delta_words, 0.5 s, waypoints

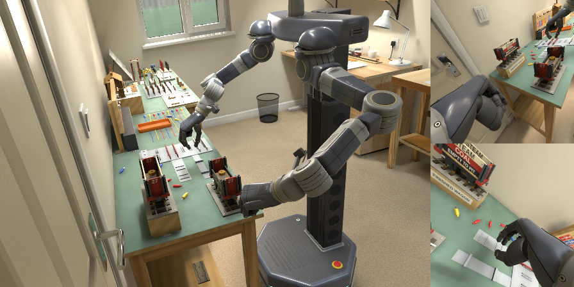R -163 590 1237, -5 100 -1, -96 -5 -29, 16, tips 15 31 125, 24 62 125, 6 62 125, -10 40 66, -21 39 59. L 41 574 751, -13 92 37, 95 23 -23, 0, tips 21 -44 81, 17 -48 125, 6 -44 74, -10 -40 66, -22 -39 60. Base. Camera 719, -5 43 90, 99 11 0

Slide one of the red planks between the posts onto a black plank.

R left 114 down 35 away 152 tipright 2 close 1t500500500i500500500m500500500r500500500l500500500 L right 0t500500500i500500500m500500500r501500500l500500500 B500500500
